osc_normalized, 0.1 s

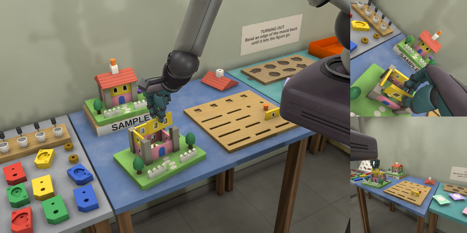R 490 234 155, 0 -1 -100, 99 -11 0, 4, tips 15 36 125, 24 54 126, 6 56 125, -10 41 59, -21 41 53. Base. Camera -181 748 671, 64 -56 -52, -67 -74 -4

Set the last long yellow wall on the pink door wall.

[0.002, -0.003, -0.007, 0.000, 0.000, 0.000, 1.00, 0.000, 0.000, 0.000, 0.000, 0.000, 0.000, 0.000, 0.000, 0.000, 0.000, 0.000, 0.000, 0.000, 0.000, 0.000, 0.000, 0.000, 0.000]
